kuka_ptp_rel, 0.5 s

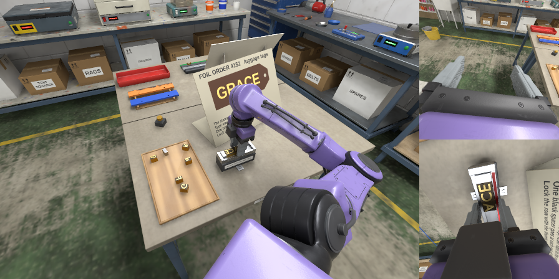R joints 139 120 54 125 -49 -140 1, 321 -479 946, 0 1 -100, 90 -44 0, 37. L joints 148 113 77 141 -68 -76 -149, 421 333 1236, 89 -29 -34, -35 -93 -12, 94. Torso joints 740. Base. Head -50 46. Camera 102 -62 1457, 45 -54 -71, -77 -64 0

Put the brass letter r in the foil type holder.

R: PTP_REL {A1 -6.15, A2 -17.17, A3 3.90, A4 -5.69, A5 2.41, A6 12.09, A7 32.18}
L: PTP_REL {A1 -0.02, A2 -0.10, A3 -0.06, A4 -0.05, A5 -0.08, A6 0.07, A7 0.02}
